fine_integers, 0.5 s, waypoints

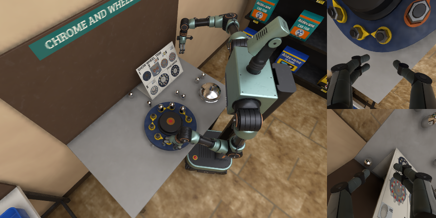R 409 -584 196, 5 2 -100, -23 97 1, 53, tips 0 -35 145, 12 35 147, -12 35 147. L 413 250 117, 35 0 -94, -91 25 -33, 52, tips 0 35 146, 12 -34 146, -12 -34 146. Base. Camera 410 649 1292, 6 -50 -87, -99 -12 0
40886,-58358,19575,-3607,30727,271,5302,0,-3542,14541,1152,3464,14687,-1151,3477,14686,41325,24995,11652,-17410,22499,-3078,5214,0,3503,14565,1152,-3404,14649,-1151,-3439,14635,0,0,0

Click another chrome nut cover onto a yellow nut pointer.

43719,-64528,11085,-2969,29048,377,5273,0,-3476,14543,1151,3550,14690,-1152,3471,14691,41351,24967,11643,-17411,22501,-3055,5268,0,3443,14573,1152,-3436,14654,-1152,-3430,14641,-18,49,2
